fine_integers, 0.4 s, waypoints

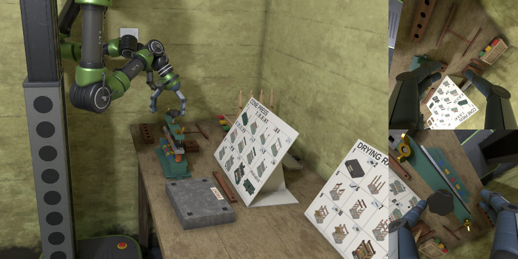R 332 -58 227, 0 0 -100, -86 50 0, 101, tips 0 -60 145, 12 58 147, -12 58 146. L 353 195 262, 42 -4 -91, 83 43 36, 44, tips 0 31 145, 12 -30 147, -12 -30 146. Base. Camera 55 -1466 700, 25 90 -36, 97 -25 5
33162,-5762,22674,15655,-27197,-11,10057,0,-5967,14526,1151,5787,14685,-1152,5813,14631,35348,19541,26203,14756,23092,2757,4370,0,3090,14535,1151,-2987,14684,-1152,-2993,14627,0,0,0

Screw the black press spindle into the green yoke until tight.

32959,-5698,22626,15700,-27245,5,10062,0,-5941,14531,1151,5826,14679,-1151,5823,14622,35338,19541,26207,14754,23085,2771,4378,0,3054,14531,1151,-2942,14692,-1152,-2962,14622,2,15,3
